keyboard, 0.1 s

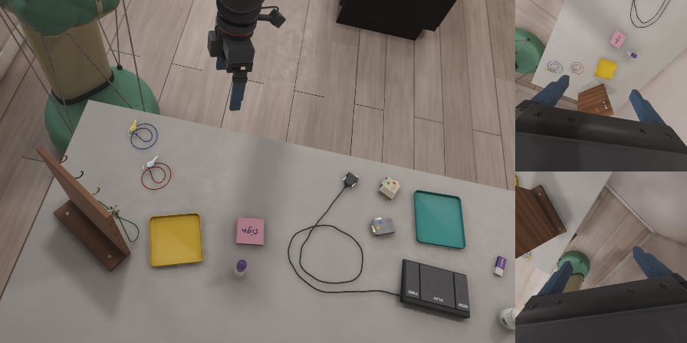R -572 751 284, 0 100 0, -75 0 -66, 110. L 30 682 531, -3 98 -20, 25 -19 -95, 110. Camera 1151, 12 89 44, 99 -13 0

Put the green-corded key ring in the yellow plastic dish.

L> a11 f9 s8 k1 q11 j4
